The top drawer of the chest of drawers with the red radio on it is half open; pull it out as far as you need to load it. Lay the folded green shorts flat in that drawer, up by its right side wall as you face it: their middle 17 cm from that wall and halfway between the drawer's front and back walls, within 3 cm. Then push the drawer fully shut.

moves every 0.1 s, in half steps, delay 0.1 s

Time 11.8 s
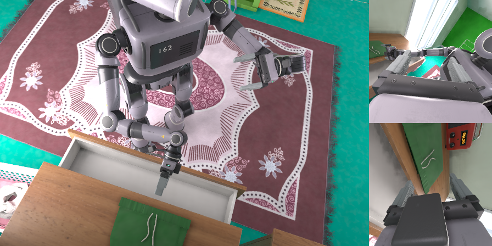C562 R503791321473555421483416448094e452773390 L564707405403512480477473594087e612754466

R495580483 L451608489479504474500
R496564489 L452608487477504471495
R499536494 L450606486477504471500
L450606486479504474496
L451606489479504474500
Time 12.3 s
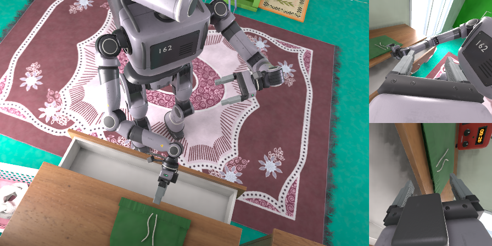C562 R502807317474554420483416449094e452777393 L551735401408531478477498597074e608765469

L452606487479504472496
L452606487477504471500
R498500500 L452606487479504472495
L452604487479502474500
L452604485479502474496
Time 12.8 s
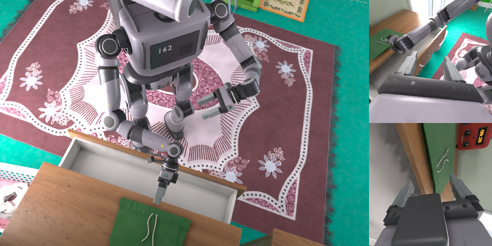C562 R502806317474554420483416449094e452777393 L538763397417549473483523596065e603774472

L452604485477504473500e470534507
L454604485477504471495e468534506
L454604487479502472500
L454602487479502472496
L454602485479504474500
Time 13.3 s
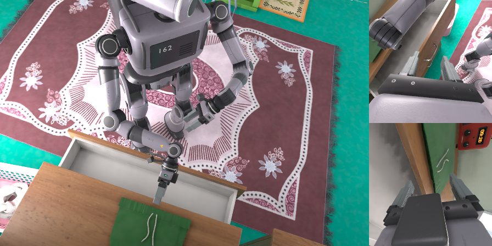C562 R502806318474554420483416449094e452777393 L525790393430562464494545589052e596782473

L454604483477504473495
L454604485477502473500
L454602485479502474496
L454602485479502472500
L454598483479502474497
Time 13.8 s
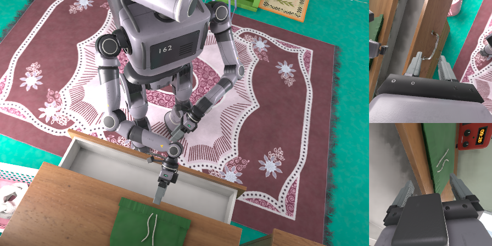C562 R502806318474554420483416449094e452777393 L513817389445569453510561578043e584788473

L462584487480502476500
L471566490485502481500
L485536495
L494514497498500498500
hold
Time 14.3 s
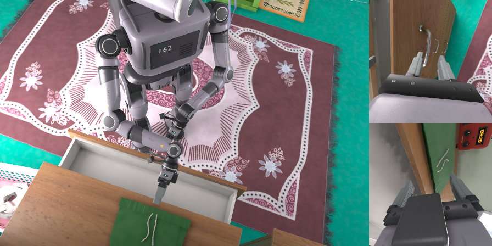C562 R502806318474554420483416449094e452777393 L505834386456571445522568570040e576792472

hold
L494510491
L488522479
L481534470
L478536467
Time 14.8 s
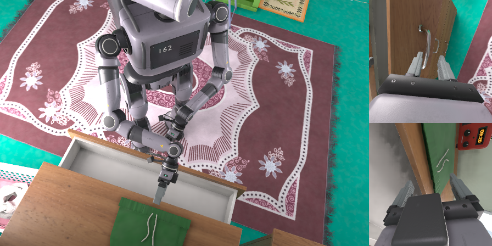C562 R502806318474554420483416449094e452777393 L503837383455571445522568570040e571791469

L479534472
L484526479
L488520486
L492514488
L495508493
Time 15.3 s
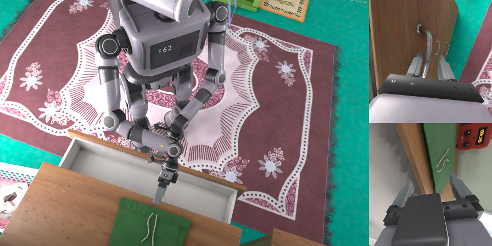C562 R502806318474554420483416449094e452777393 L499844377455571445522568570040e565789465

hold
hold
L500500500500498500460
hold
L500500500
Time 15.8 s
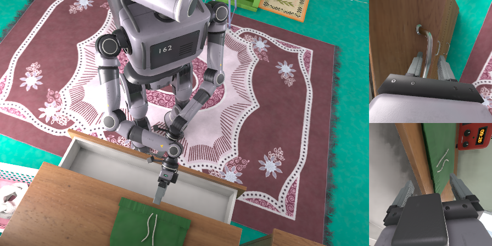C562 R502806318474554420483416449094e452777393 L498845376456571445521568570040e563789464

hold
hold
hold
L504512511
L510510524
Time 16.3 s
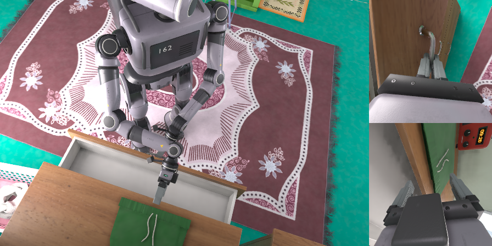C562 R502807317474554420483416449094e452777393 L498844375456570444522569569012e563789464

L514510543
L522510567e534530555
L525510580504500501500e538532566
L525510582e542528569
L525510580
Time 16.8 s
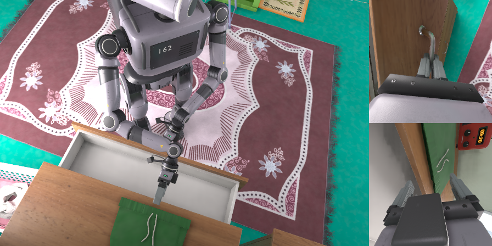C562 R502807317474554420483416449094e452777393 L501844387456569443522570568012e569794473

L523510580
L523510580
L521510571
L517510558
L511510539
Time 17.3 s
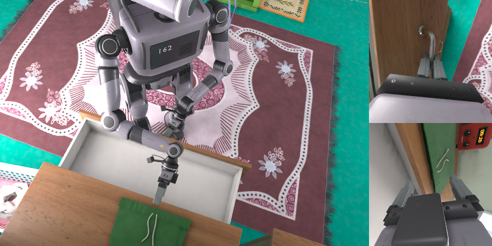C562 R502807317474554420483416449094e452777393 L507844404456569443522570568012e579798490

hold
hold
hold
R498506491 L502510511506500501533
R494516478 L501510506
R488524467
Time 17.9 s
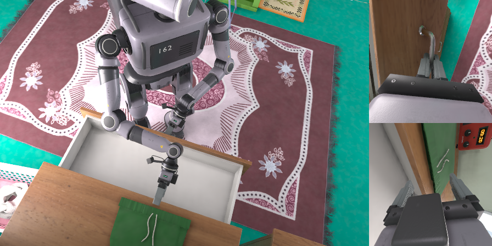C562 R502807316474554420483416449094e452777393 L507844405456569443522570568012e579798491

R485530461500498500500
R486532459
R487532461500498500500
R490530470500498500500
R492528478
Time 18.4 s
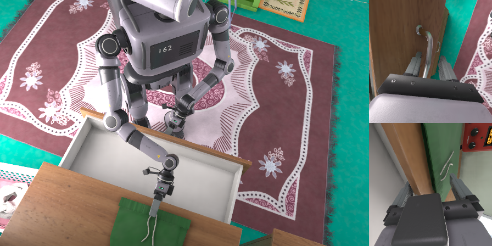C562 R498816305475554420484416448094e455775392 L507845406456570445522568570045e579798491

R496522487
R499516494
R498512500
R498512500
hold
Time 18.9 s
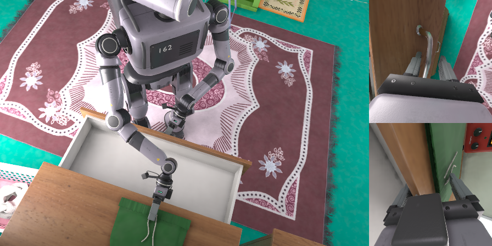C562 R498818304475553419484415450094e456775392 L507845406456570445522568570045e579798491

hold
R502510513 L507490507
R506508523 L513478517
R511508539 L524468525
R513508547 L533462529500500500503
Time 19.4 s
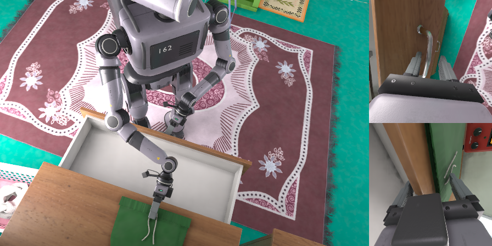C562 R499818307475553419483415450094e455777393 L510841409456570445522568570045e583797494

R515508552 L554464525
R517508552 L574468520500500500504
R517508552 L591476511
R517508550 L597480506500500500503
R514508545 L599482505
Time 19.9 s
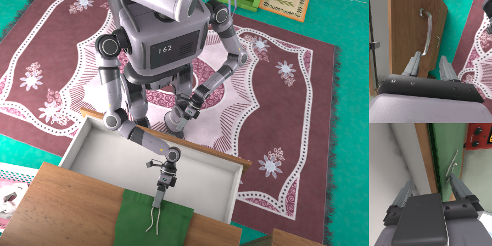C562 R502818318475553419484415450094e453780396 L527834414456570444522568570052e596792500

R511506537e495504503 L599482505
R506492522 L601484505
R501474506504500501485 L599484505500500500504
R495454485502500500500 L599484505
R491448472500500500476 L599484505500500500503
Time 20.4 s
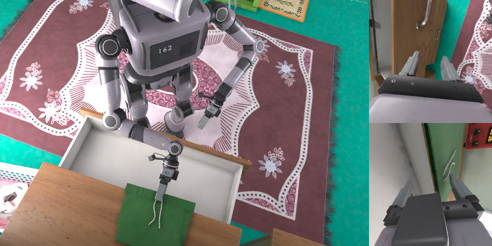C562 R504814322475554420484416448094e451780395 L556829416456570444522569569056e616774508

R490454470 L601484505
R490464476500500500460 L597484506
R495478485500500500460 L582486506
R497492493500500500460 L562488504
R500502500500500500464 L535494500
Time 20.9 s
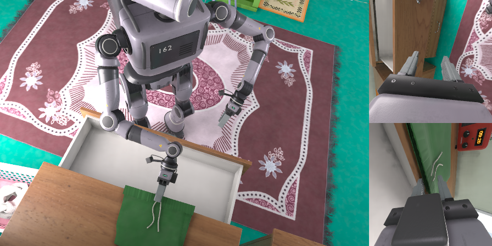C562 R502806317475554420484416448022e450777392 L579825417456570444522569569059e623762513

L514498501
L500500500
R500500500
hold
hold
R494476509506500499500
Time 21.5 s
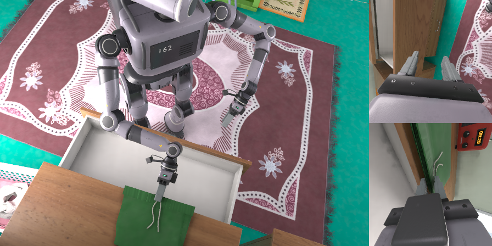C562 R502806317475554420484416448022e450777393 L580825417456570445522568569059e624761514

R490450520511500496500
R484422532515500495500
R480410541520502494500
R473406546520502494500
R468412549517500495500
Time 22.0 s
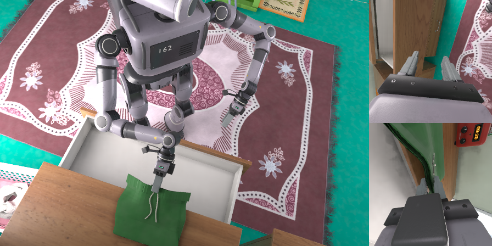C562 R497787326478566428480425437021e445773389 L580825417456570445522568569059e624761514

R467428545511500496500
R469446537e474480489
R474454530502500498500e458452474
R467450532e429398456
R453440546504502499500e409360456
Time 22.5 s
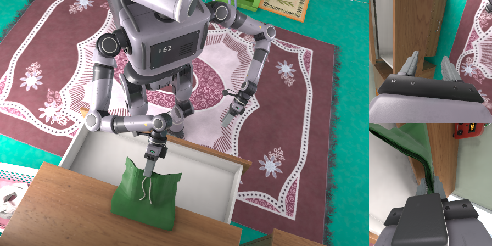C562 R490773335480571432480429432021e438767386 L580825417456570445522568569059e624761514

R436438557506502499500e407360476
R427442563507502497500e408386501
R419456560e408416521
R408480554e403440541
R402504546502502500500e393464557
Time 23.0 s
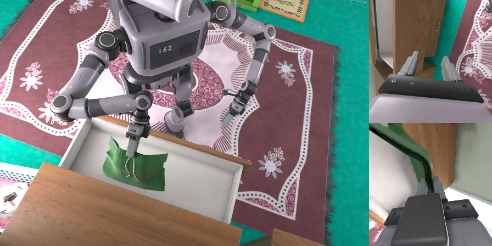C562 R470760351481574435478432430020e410734384 L580825417456570445522569569059e624761514

R398522542
R404538535
R416560525
R428576517
R435588510500500502500
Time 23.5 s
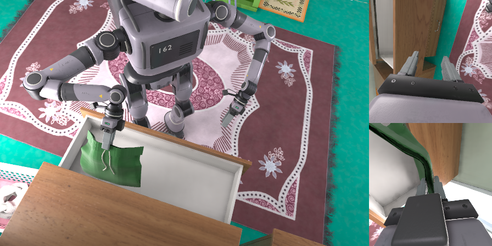C562 R446773359480574436478433429020e386731405 L580825417456570445522568569059e623761514

R444586506
R455574504
R469552502
R483526503
hold
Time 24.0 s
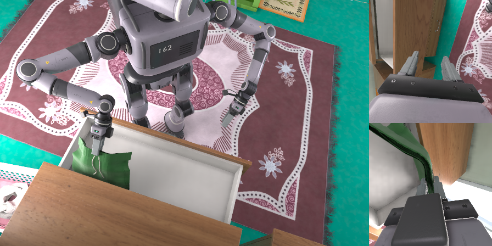C562 R436790360480574436478433429020e380729413 L580825417456571445522568569059e623761514

R500498500
hold
R500506498
R500528498
R500552500
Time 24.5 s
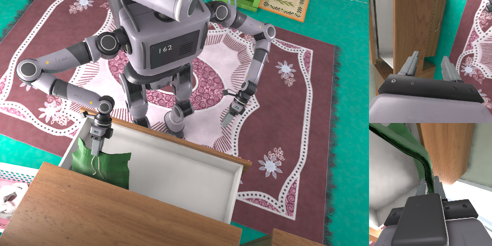C562 R436791360480574436478433429020e380729413 L580825417456570445522568569059e623761514

R503568507
R508570524502500498500
R515556550507500497500
R522544567511500498500
R525544572513498494500
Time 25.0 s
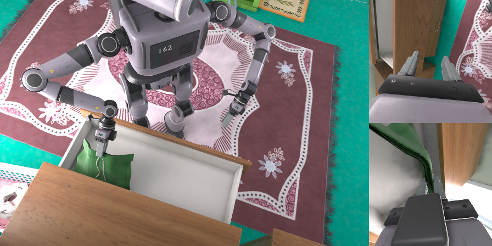C562 R439808368480577439477436427020e384736407 L580825417456570445522568569059e623761514

R522552567518498493500
R518560556520500492500
R512568543522500494500
R507570526520500494500
R502570511517500495500
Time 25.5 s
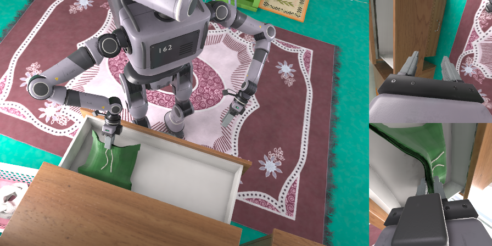C562 R443824382486587453474451417020e387742405 L580825417456570445522568569059e623761514

R498564498515500495500
R498558491515500497500
R496546489511500496500
R498534491507500497540
R497516495504500499540
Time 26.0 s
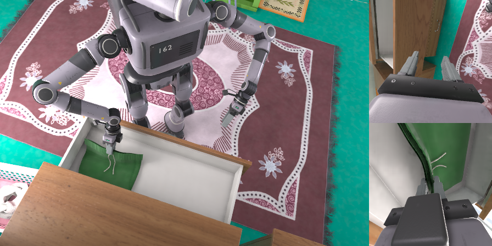C562 R443837380489592463473461412020e390746403 L580825417456570444522569569059e623761514

R496510497502500498540
R496510497500500498540
R502502500500500500517
R502496502500500500500
hold
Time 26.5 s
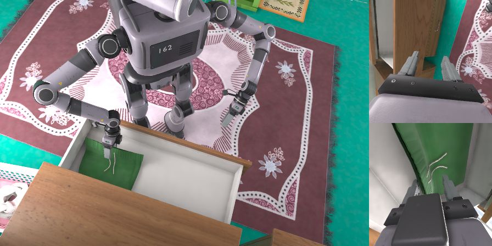C562 R442838380489593464473462411060e390746403 L580825417456570445522568569059e623761514

hold
R501500504502500498500
R505498515509500498500
R509498528515500497500
R513500539520500494500
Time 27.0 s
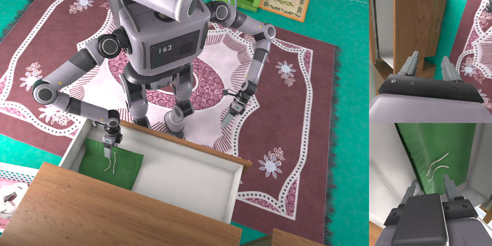C562 R443838383490595469472468409064e389745403 L580825417456570445522568569059e623761514

R514504543522500492500
R513510541520500494500e503498494
R512516535515500495500
R511514529511500496500
R506510522509500498500
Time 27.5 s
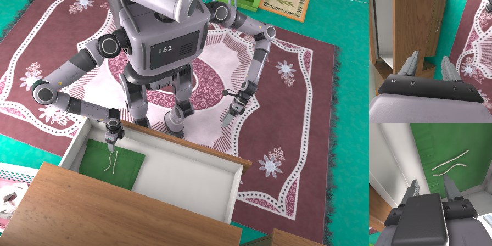C562 R446840393496599484471484406064e390745403 L580825417456570445522568569059e624761514

R502506511
R500502502502500500500
R500500500
hold
R501492492500500500488
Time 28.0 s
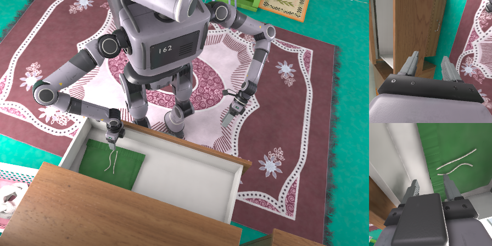C562 R447841394496599486471486405064e390746402 L580825417456571444522568569059e624761514

R503474476496500501500
R505452454491500502468
R508432436489500504500
R520424428489500504462
R541428433491500502500
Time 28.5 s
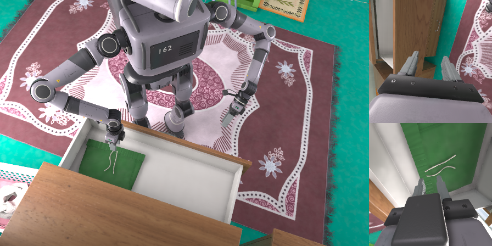C562 R449828382494598479471478407017e389741402 L580825417456570444522568569059e624761514

R567440446493500503496
R591458462
R605474473498500500496e583528436
R610480480
R610480480
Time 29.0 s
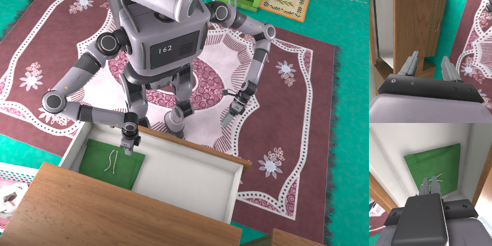C562 R472817372493597476472475407009e406747389 L580825417456571445522568569059e624761514

R611480483
R611480484500502500491
R609482494
R609482506498500500500
R605484526494498501500
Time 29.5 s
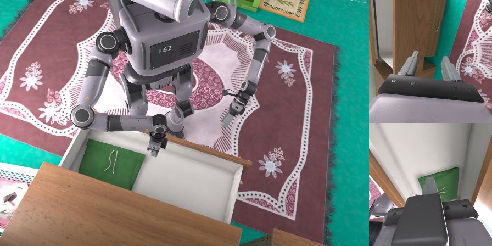C562 R498813369492597477471476408000e428751381 L580825417456571445522568570059e624761514

R598486543489500502500e609506494
R591488558487500504500e607506502
R585492569487500504500e606510512
R581496575487500504500e606514522
R575508575489500502500e598516531
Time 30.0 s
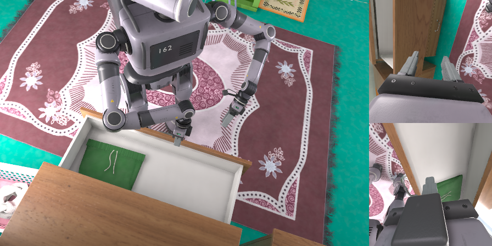C562 R524810385489594466472465411000e462755382 L580825417456571445522568570059e624761514

R563534575498500500500
R546560566505500497500
R527580542
R508580512
R496564481
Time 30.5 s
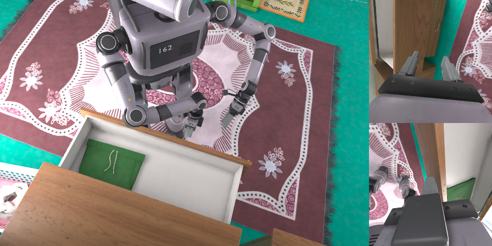C562 R535823398489594467472465411000e474762389 L580825417456571445522568569059e623761514

R487540459500498500500
R481520439496498501500
R474506424491500502500
R464504391482502507500
R457506372476502508500e472476476
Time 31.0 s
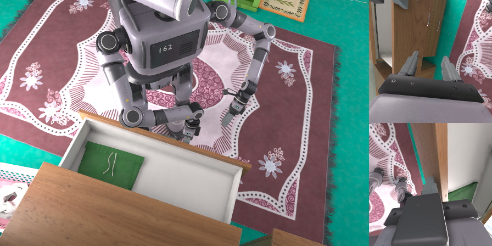C562 R531830385489592463473461412000e469763388 L580825418456570444522569569059e623761514

R459506372474500507500
R460506380476500508500
R462506381478500508500
R460506378476500508500
R460506378477500506500
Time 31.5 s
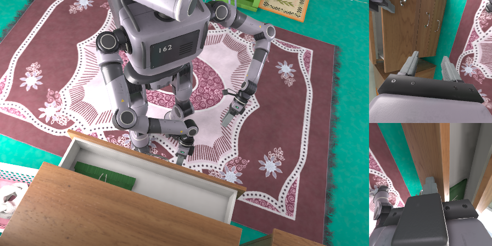C562 R522830357483583446476444421000e465759384 L580825418456570444522569569059e623761514

R460506378477500506500
R462506381478500506500
R461504383478500506500e503492496
R463504385478500506500
R467504398483500505500
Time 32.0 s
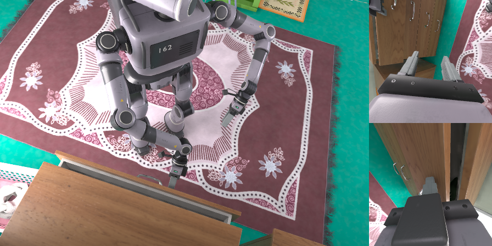C562 R514831332479572433479430432000e464758384 L580825418456570444522569569059e623761514

R474504424489500502500
R483504450
R485504462
R485504461
R485504461
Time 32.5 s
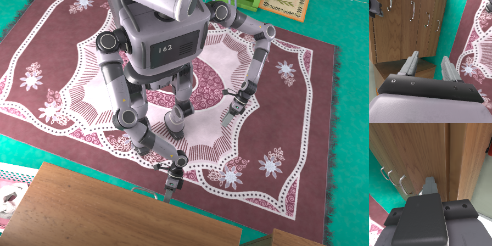C562 R510831318478567429480426436000e466759385 L580824418456570444522569569059e624761514

R488504469
R491504482
hold
hold
R500498508
R507492526
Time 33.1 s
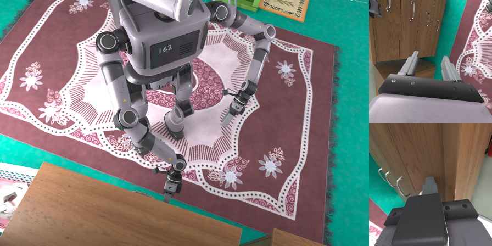C562 R509831315478567429480426436000e466759385 L580825418456570444522569569059e624761514

R517482550
R520472565500500500537
R523464572
R523458570500500500540e494476489
R523452570500500500540
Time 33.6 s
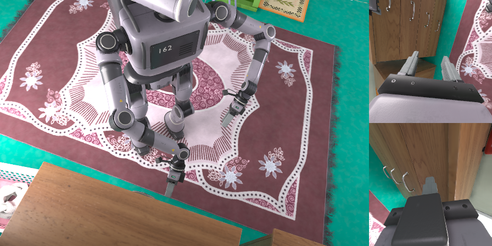C562 R513824329478567429480426436000e462755382 L580825417456570445522568569059e624761514

R522452567500502500540
R519458559500502500540
R516466546500500500540
R509482526500500500532
R502494509
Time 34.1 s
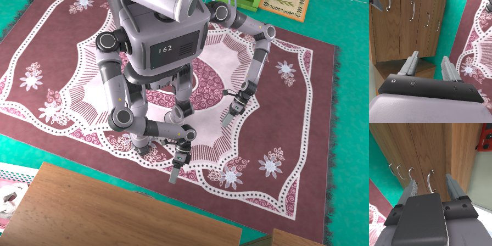C562 R518814344479567428480425436093e463752381 L580825417456570445522568569059e624761514

hold
hold
hold
hold
hold
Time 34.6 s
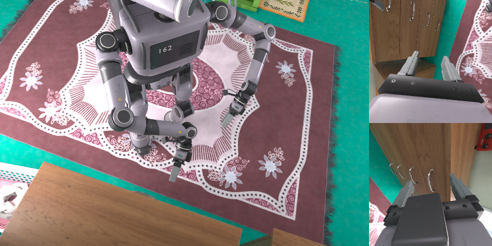C562 R518814345478567429480425437094e463752381 L580825417456570444522568569059e624761514

hold
hold
hold
